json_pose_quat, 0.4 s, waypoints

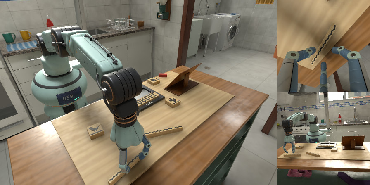R 701 -33 66, 7 0 -100, 99 8 6, 50, tips 0 -33 147, 28 17 147, -29 16 146. Base. Camera 954 -209 496, -65 55 -53, 66 75 -2
{"arm": {"position": [0.701, -0.033, 0.066], "rotation": [0.025, 0.678, 0.734, 0.021], "gripper": 0.050, "thumb": [0.000, -0.033, 0.147], "index": [0.028, 0.017, 0.147], "middle": [-0.029, 0.016, 0.146]}, "base": [0.000, 0.000, 0.000]}

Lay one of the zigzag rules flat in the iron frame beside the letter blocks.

{"arm": {"position": [0.698, -0.032, 0.046], "rotation": [0.017, 0.675, 0.738, 0.015], "gripper": 0.039, "thumb": [0.000, -0.026, 0.146], "index": [0.023, 0.014, 0.147], "middle": [-0.025, 0.014, 0.147]}}
